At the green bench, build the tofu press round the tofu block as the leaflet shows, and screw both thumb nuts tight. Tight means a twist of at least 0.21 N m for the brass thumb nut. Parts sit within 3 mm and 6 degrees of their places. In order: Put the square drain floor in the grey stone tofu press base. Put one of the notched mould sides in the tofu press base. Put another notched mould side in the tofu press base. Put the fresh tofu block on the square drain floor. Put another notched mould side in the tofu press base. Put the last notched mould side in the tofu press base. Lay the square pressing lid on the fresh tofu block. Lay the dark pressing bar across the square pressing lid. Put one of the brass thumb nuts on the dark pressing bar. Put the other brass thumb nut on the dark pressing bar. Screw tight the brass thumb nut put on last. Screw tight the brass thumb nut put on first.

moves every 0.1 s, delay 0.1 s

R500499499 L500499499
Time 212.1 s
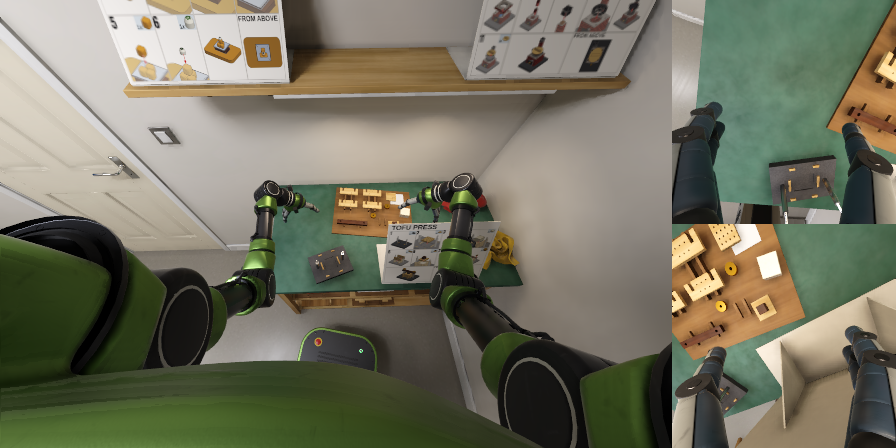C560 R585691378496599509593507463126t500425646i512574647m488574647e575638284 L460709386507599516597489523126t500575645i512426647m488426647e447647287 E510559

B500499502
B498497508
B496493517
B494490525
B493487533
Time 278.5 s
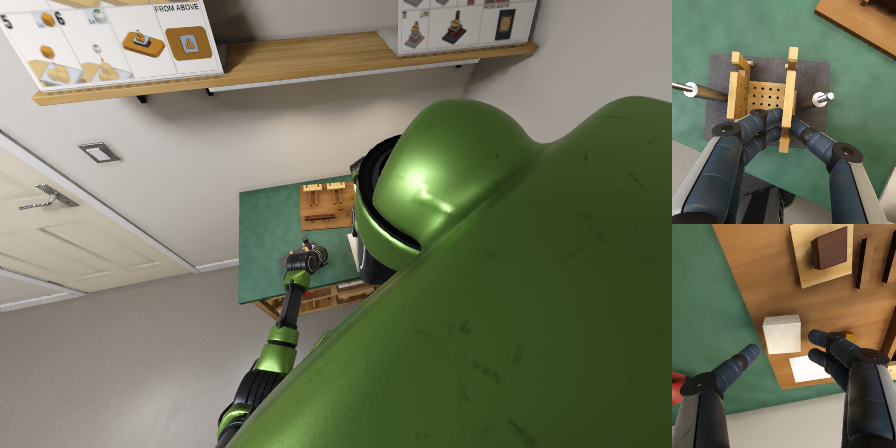C558 R543717433500598517400500501052t500465645i512534646m488534646e525635340 L475717345474591532584505554003t500512645i512492646m488492646e465645234 E446557

hold
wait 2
R500499498 L501500498
R500501499500501499500 L501502499500499500500
R500503499 L501504499500498500500
R500504499 L501505500
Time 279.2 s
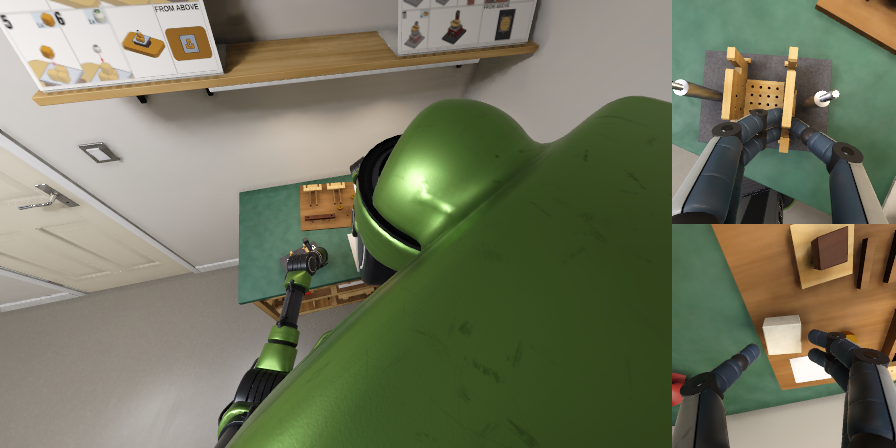C558 R543718433501598517400500502052t500465645i512534646m488534646e525635341 L475718345474591532584505554003t500512645i512492646m488492646e465645234 E446557

R500505499 L500505499
R500506498 L500504500
R500506498 L499503500
R500506498 L499503500502500501500
R501506498 L500502499503500502500
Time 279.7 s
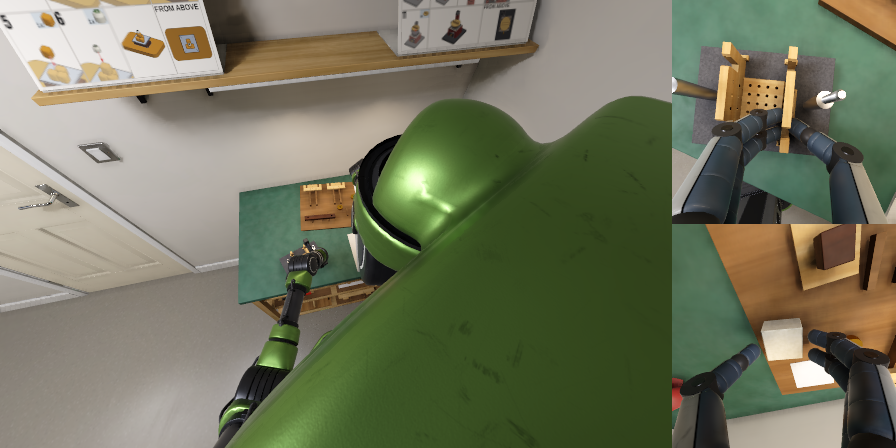C558 R543720433501599517400501502052t500465645i512534646m488534646e525634342 L475720346474591532583505555003t500512645i512492646m488492646e465644235 E446557

R501506498 L501503498504500502500
R501506498 L501502497503500502500
R500506499 L500502497503500502500i500509496m500510496
L500501498
hold
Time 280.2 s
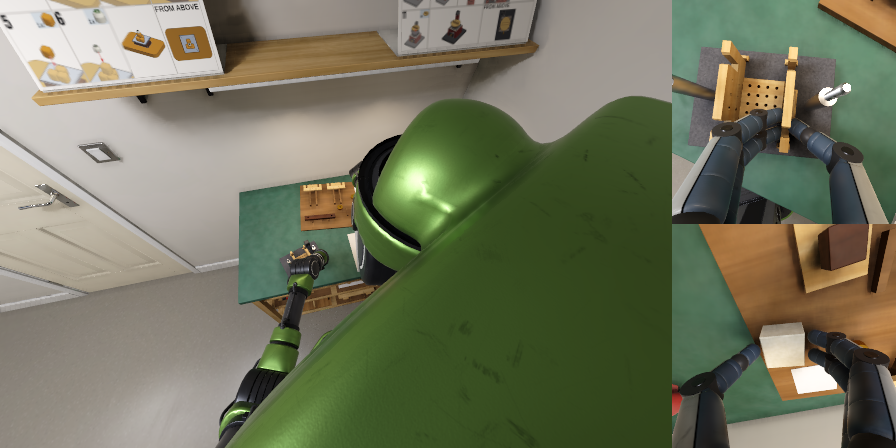C558 R543724433501598517400501502052t500465645i512534646m488534646e525632345 L475722345471589536583505555003t500512645i512492646m488492646e466645234 E446557

hold
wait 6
Rt500505500i500495500m500495500 Lt500494498i500505498m500505498
Lt500499500i500501500m500501500
Lt500501500i500499500m500499500
Rt500505500i500495500m500495500 Lt500503500i500497500m500497500
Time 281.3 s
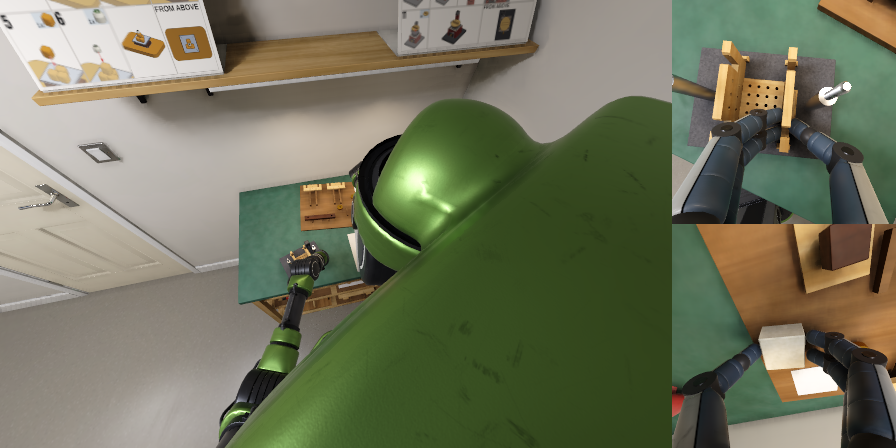C558 R543724433501598517400501502045t500469645i512530646m488531646e525632345 L475721346471589536583505555004t500513645i512491647m488492646e466645234 E446557

Rt500505500i500495500m500495500 Lt500504500i500496500m500496500
Rt500499500m500499500 Lt500505500i500493500m500493500
Rt500502500i500499500m500498500 Lm500491500
Rt500505499i500498499m500497499 Lt500501500m500491500
R500496498m500498499 L501497498m500496500
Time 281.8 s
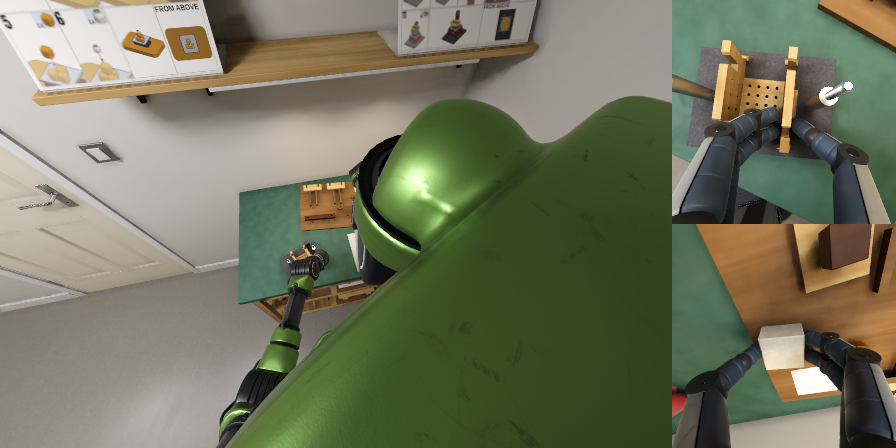C558 R543724433501598517400501502042t500469646i512528647m488528647e525632345 L475722345471589536583505555017t500519645i512485646m488484646e466645234 E446557

R500492498i500497499m500497499 L501494498i500499500m500500501
R500486498 L500487498
R500479498m500496500 L500478499
R500476498 L500471499m500501500
R500477498 L500467499
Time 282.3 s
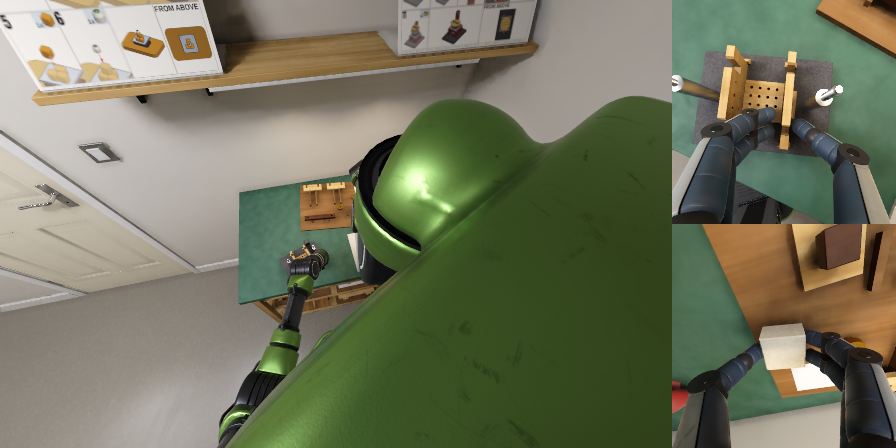C558 R543720433501598517400501502041t500471645i512529646m488529647e525634341 L475717345471589536583505555018t500518645i512483646m488483647e465646232 E446557

R500483498 L500469498
L500475498
L500482499
hold
hold
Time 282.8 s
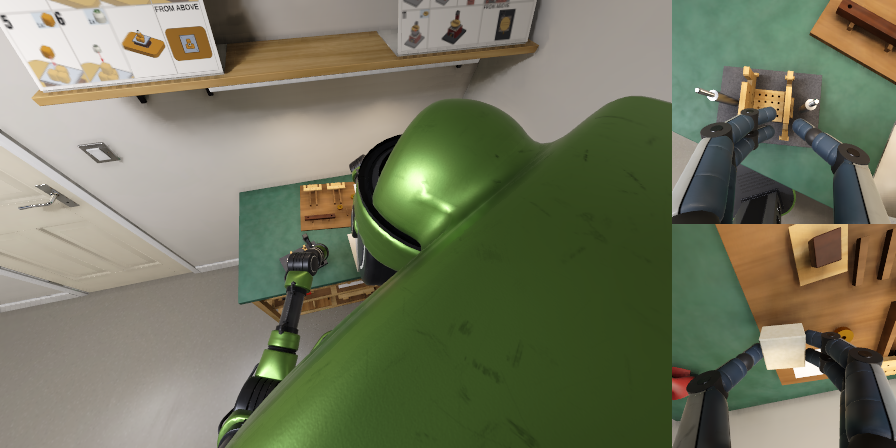C558 R543715433501599517400501502041t500471645i512529646m488529647e525636340 L475707345471589536583505555018t500518645i512483646m488483647e465647230 E446557

hold
hold
R504492499502504503500 L501493494
R507485501503508507500 L503486488
R514473503506517513500 L506474478
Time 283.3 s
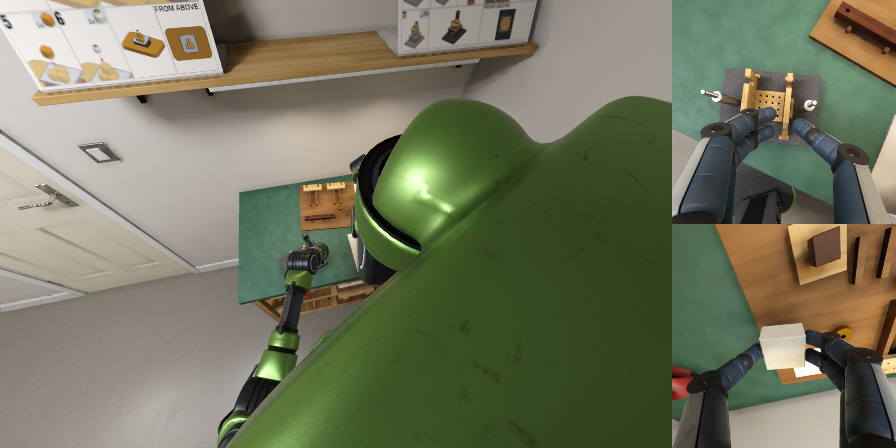C558 R544713433499598519400498505041t500471645i512529646m488529647e525636339 L475705344471589536583505555018t500518645i512483646m488483647e465647229 E446557

R519464504508524517500 L509464468500501500500
R523458504511530519500 L511456463
R524456502512534520500 L510455461500500500500
R524458501512537518500 L508462467
R524460500512538517500 L506471475
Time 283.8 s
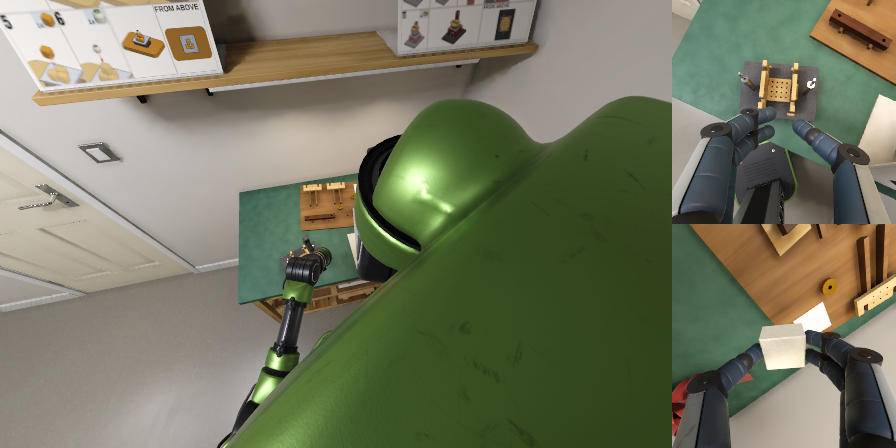C558 R552698436486592535414471541041t500471645i512529646m488529647e532637337 L479690332472589537584504555018t500518645i512483646m488483647e464651217 E446557

R523464499511539515500 L503483485
R522467498511540514500 L502491492
R521469497511541513500
R521470496510541512500
R521471495510541511500
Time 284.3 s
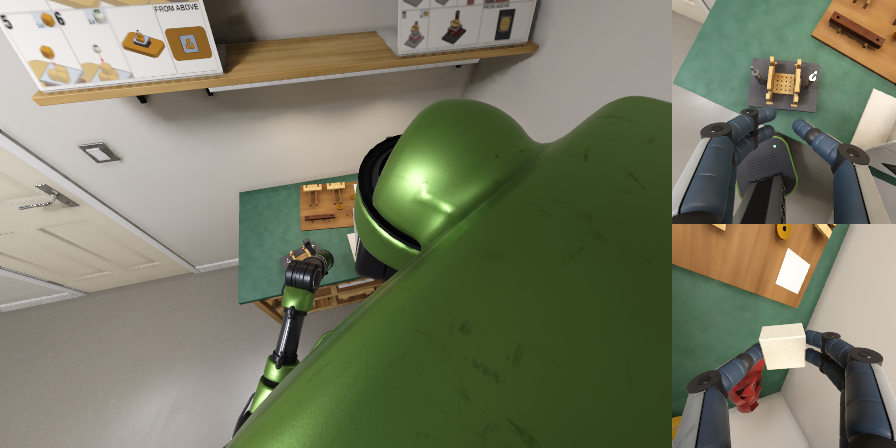C558 R561685436494583555455449573041t500471645i512529646m488529647e536639334 L480686328471589536583505555018t500518645i512483646m488483647e464652215 E446557

R521472494510541511500
R520473494510541510500
R519474494510542510500
R519475495510542510500
R518475495510542510500
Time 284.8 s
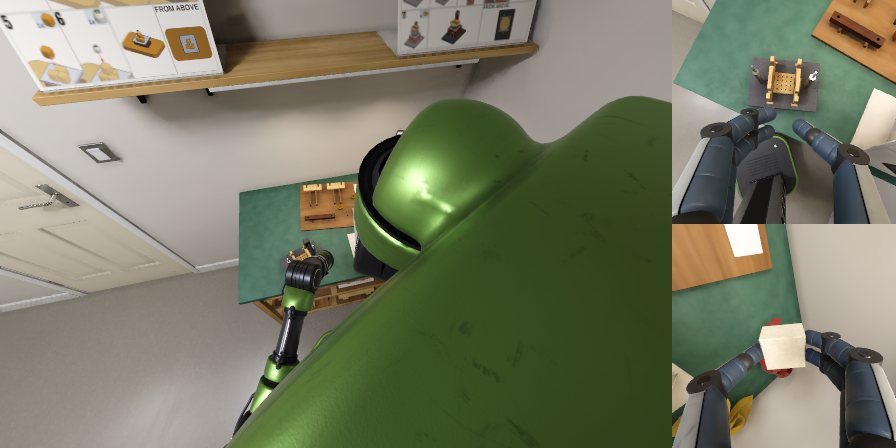C558 R569674435518576563508435576041t500471645i512529646m488529647e538640332 L480686328471589536583505555018t500518645i512483646m488483647e464652215 E446557

R518475495510542510500
R518475495510541510500
R518475495510541510500
R518475496511541511500
R518475496511541512500
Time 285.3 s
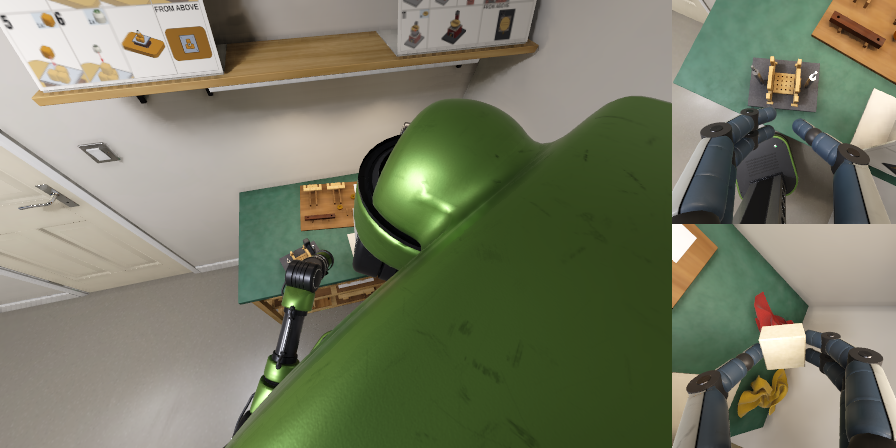C558 R577665434542572555554431548041t500471645i512529646m488529647e539639332 L480686328471589536583505555018t500518645i512483646m488483647e464652215 E446557

R518474496512541513500
R518473497513540513500
R517472497513539514500
R518471498514539515500
R518470499514538516500
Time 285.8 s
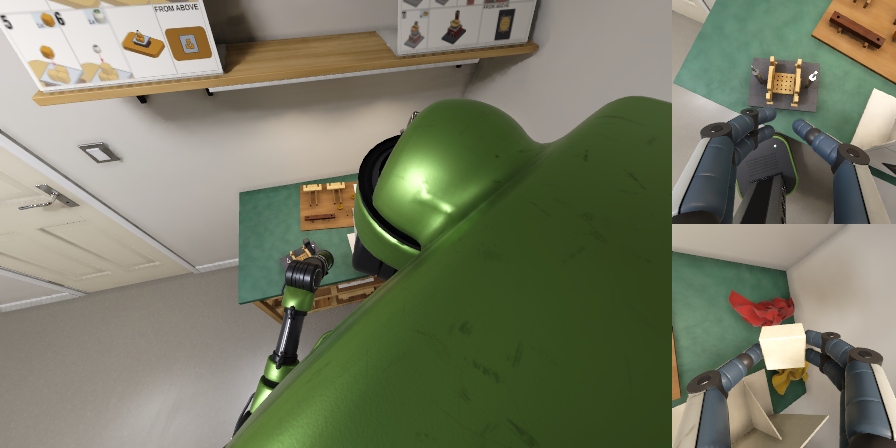C558 R584654433555573540580440498041t500471645i512529646m488529647e542637335 L480686328471589536583505555018t500518645i512483646m488483647e464652215 E446557

R518469500515537518500
R518467501516536519500
R518466500518535520500
R518464501519534520500
R517464502520532521500
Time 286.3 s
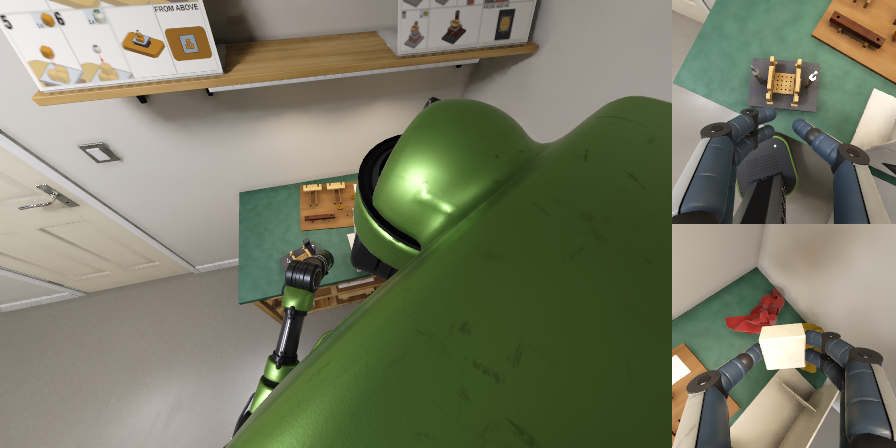C558 R591642434552580529578468447041t500471645i512529646m488529647e547634338 L480686328471589536583505555018t500518645i512483646m488483647e464652215 E446557

R516464502520529520500
R513470502517523517500
R510477501513517513500
R506486500508510508500
hold
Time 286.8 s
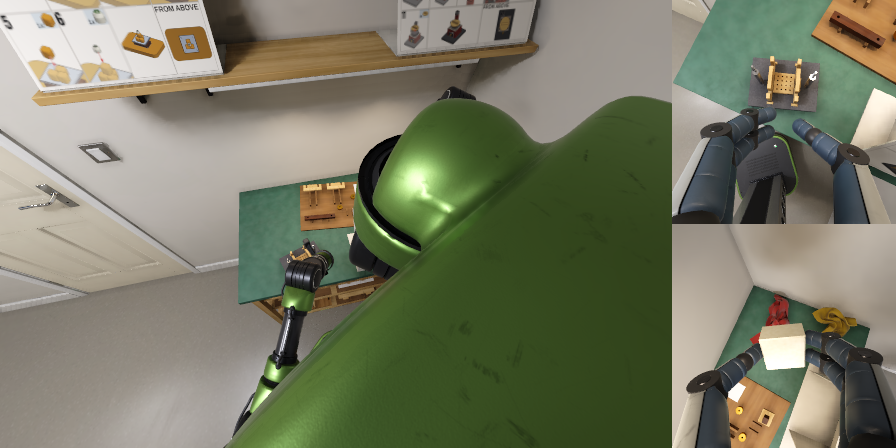C558 R596631435543585531561498421041t500471645i512529646m488529647e551631339 L480686328471589536583505555018t500518645i512483646m488483647e464652215 E446557

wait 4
R500499498
hold
R500500498
Ri500497500m500495498
hold
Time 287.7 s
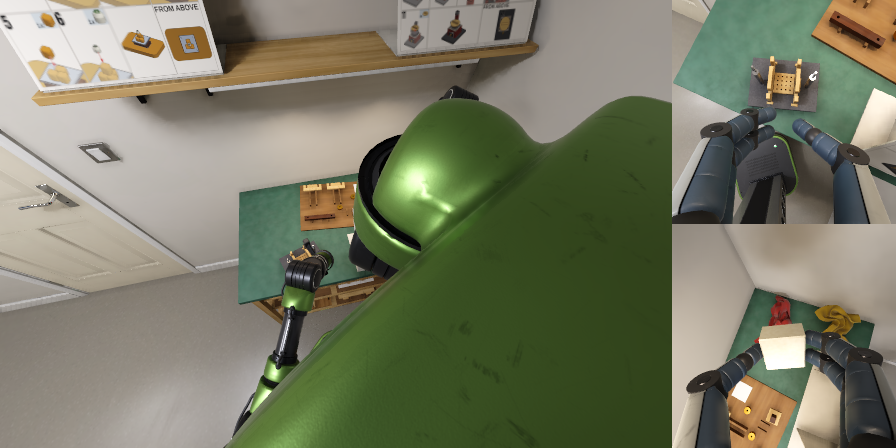C558 R596631435542585532560500420041t500471645i512529646m488529647e551631339 L480686328471589536583505555018t500518645i512483646m488483647e464652215 E446557

hold
B500499499
B496493495
B491484488
B487479485
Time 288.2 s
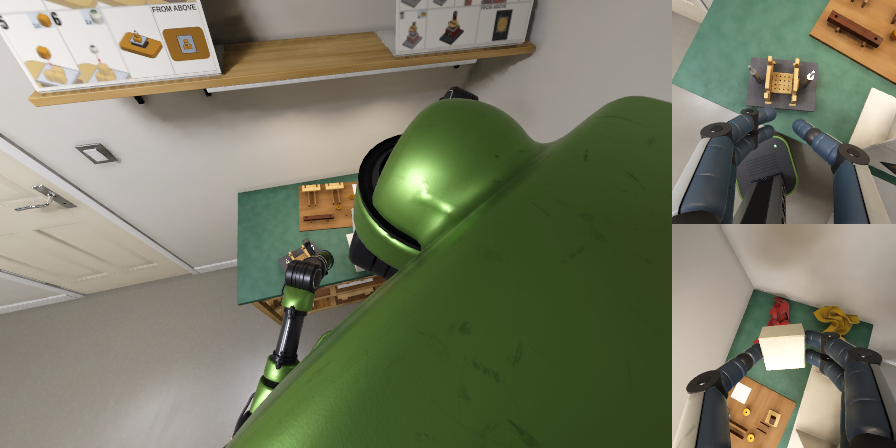C558 R597631435543585532560500420040t500471645i512529647m488528646e552632339 L481686329472589536583504555018t500518645i512483646m488483647e465652215 E446557

B490484488
hold
R496496496
hold
hold
